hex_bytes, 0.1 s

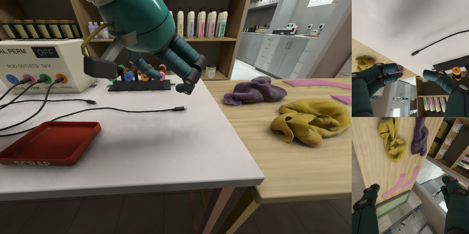R 397 -86 187, 28 70 66, -36 -56 75, 126, tips 0 -75 146, 12 74 147, -12 74 147. L -10 87 240, 32 81 49, -82 -3 57, 46, tips 0 32 129, 12 -31 130, -12 -31 131. Base. Head 11 35. Camera 194, 0 58 81, 100 0 0

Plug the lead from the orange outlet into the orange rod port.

8008008008008008000008008008008008008008008008008278B681D7A97CC8F1A2A800800800800800800800800800800800800800800
